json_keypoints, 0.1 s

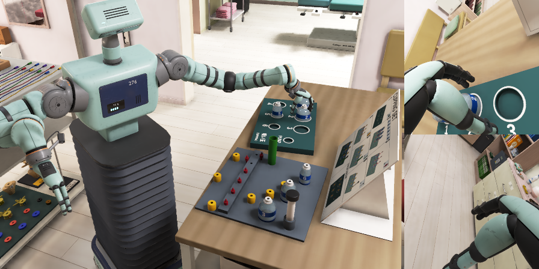R 428 -365 232, 0 0 -100, 100 0 0, 81, tips 13 -10 103, 18 89 104, 3 90 105. L 369 664 121, -9 1 -100, -32 -95 2, 70, tips 12 2 105, 20 -81 105, 5 -81 105. Base. Camera 1306 -507 925, -69 48 -53, 59 81 -3
{"right": {"points": [428.5, -364.9, 351.7, 377.8, -364.9, 231.9, 478.4, -365.0, 231.6], "thumb": [12.6, -10.3, 103.3], "index": [17.8, 89.0, 104.3], "middle": [3.4, 89.6, 105.3]}, "left": {"points": [379.5, 662.7, 241.0, 354.1, 621.4, 122.3, 383.2, 707.0, 120.7], "thumb": [12.2, 2.1, 104.7], "index": [20.2, -80.9, 105.5], "middle": [5.3, -80.9, 105.3]}, "base": [0.0, 0.0, 0.000]}

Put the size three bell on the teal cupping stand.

{"right": {"points": [428.5, -364.9, 351.8, 377.8, -364.7, 231.9, 478.4, -364.7, 231.6]}, "left": {"points": [407.2, 617.2, 248.1, 379.8, 576.1, 129.6, 415.6, 659.6, 127.2], "thumb": [12.4, 1.9, 104.6], "index": [20.2, -80.4, 105.4], "middle": [5.3, -81.1, 105.3]}}
